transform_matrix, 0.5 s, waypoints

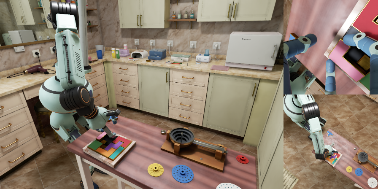R 404 -250 47, 8 53 -84, -15 -83 -54, 51, tips 0 -34 146, 28 15 147, -30 17 146. Base. Camera 798 -749 499, -38 82 -42, 91 40 -4
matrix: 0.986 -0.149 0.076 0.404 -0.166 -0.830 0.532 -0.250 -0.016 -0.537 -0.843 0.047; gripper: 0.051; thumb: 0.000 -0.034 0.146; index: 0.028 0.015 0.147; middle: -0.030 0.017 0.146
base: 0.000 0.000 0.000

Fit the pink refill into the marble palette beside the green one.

matrix: 0.986 -0.149 0.076 0.405 -0.166 -0.831 0.532 -0.251 -0.016 -0.537 -0.844 0.043; gripper: 0.036; thumb: 0.000 -0.034 0.147; index: 0.020 0.015 0.145; middle: -0.022 0.016 0.144
